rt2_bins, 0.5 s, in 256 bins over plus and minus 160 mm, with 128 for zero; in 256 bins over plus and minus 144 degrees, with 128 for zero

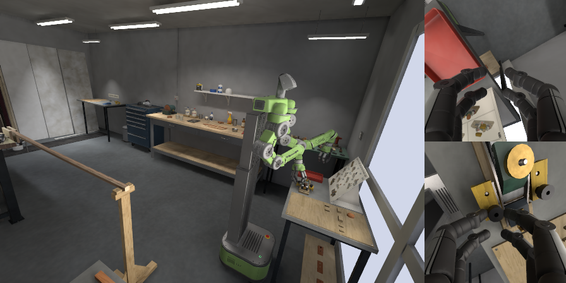R 284 75 50, 23 -14 -96, 92 -28 26, 21, tips 18 -18 147, 18 20 147, -18 16 147, -18 -16 147. L 441 475 135, 0 0 -100, 54 84 0, 26, tips 18 21 146, 18 -21 147, -18 -21 147, -18 21 147. Base. Camera 278 -1432 766, -44 84 -32, 87 49 8

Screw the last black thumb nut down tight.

0 124 131 127 133 129 109 246 128 132 126 128 122 126 128 123 126 128 134 126 128 128 128 128 128 128 203 128 128 128 128 128 128 128 128 128 128 128 128 128 128 128
